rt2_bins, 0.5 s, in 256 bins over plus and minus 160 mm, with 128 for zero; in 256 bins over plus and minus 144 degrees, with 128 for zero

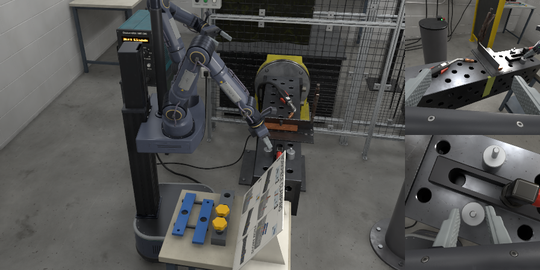R 470 -262 177, 44 12 -89, 29 -96 2, 34. L 263 339 426, 76 -57 -30, -58 -81 6, 110. Base. Camera 278 -1718 1177, -5 83 -55, 100 5 -2

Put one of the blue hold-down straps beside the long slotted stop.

0 113 117 147 124 130 145 115 128 128 128 128 128 128 0 128 128 128
